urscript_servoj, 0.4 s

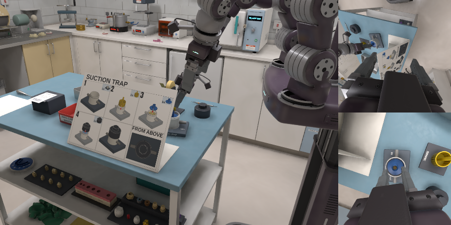R joints -17 20 54 81 33 0 -33, 496 -54 139, 40 12 -91, 29 -96 0, 36. L joints 29 10 -6 127 28 51 120, 368 265 369, 20 -31 -93, 25 93 -26, 94. Torso joints 854. Base. Camera 253 1008 613, 22 -87 -43, -97 -26 3
servoj([-0.3005, 0.3547, 0.9487, 1.4101, 0.5834, -0.0036, -0.5819]) # right
rq_move(156) # right
servoj([0.5032, 0.1709, -0.1036, 2.2179, 0.4886, 0.8919, 2.0963]) # left
rq_move(0) # left
set_torso([0.854])
set_base([0.000, 0.000, 0.0000])

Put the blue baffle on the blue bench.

servoj([-0.3011, 0.4066, 1.0089, 1.2920, 0.5813, 0.0025, -0.5809]) # right
servoj([0.5029, 0.1718, -0.1034, 2.2169, 0.4887, 0.8918, 2.0967]) # left
set_base([0.000, 0.000, 0.0001])
